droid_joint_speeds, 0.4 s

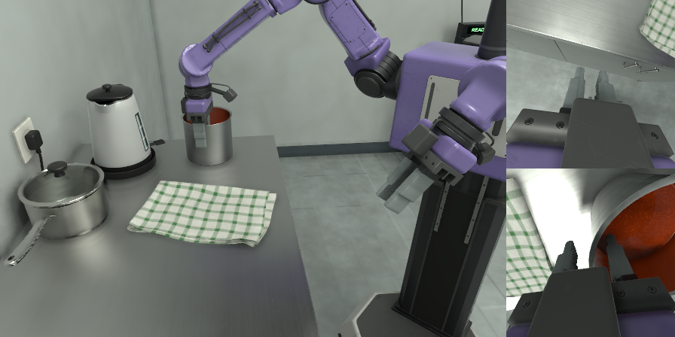R joints 154 21 -39 94 18 -63 28, 411 -566 1001, -1 0 -100, -82 -58 1, 44. L joints 122 36 77 108 -64 -67 52, 525 11 1120, 44 -38 -81, -65 -76 0, 20. Torso joints 742. Camera 1044 199 1478, -63 -58 -51, -67 74 -2

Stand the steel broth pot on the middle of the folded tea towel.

[0.02, 0.01, 0.00, 0.00, 0.00, 0.00, -0.01, 1.00, 0.00, 0.00, 0.00, 0.00, 0.00, 0.00, 0.00, 0.79, 0.000]
